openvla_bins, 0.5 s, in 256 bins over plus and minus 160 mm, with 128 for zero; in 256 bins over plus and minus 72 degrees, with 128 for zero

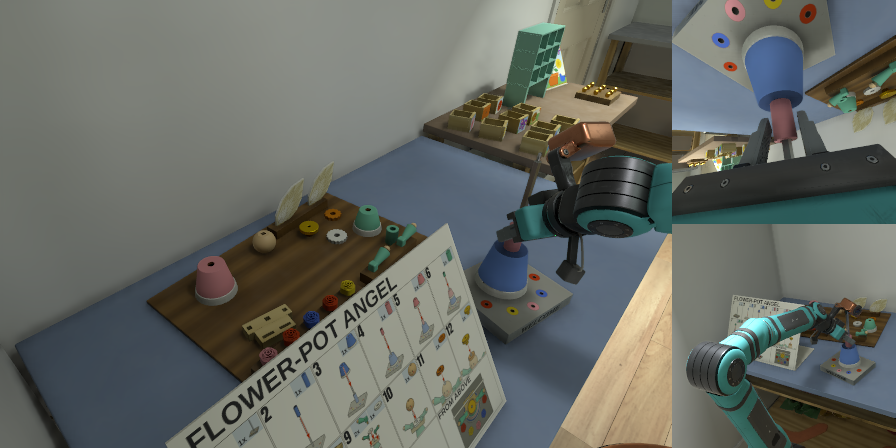R 311 16 749, -16 22 96, -97 13 -19, 35. Base. Camera 586, 1 -81 -58

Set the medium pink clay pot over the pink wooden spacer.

134 118 79 128 128 128 170 128 128 128
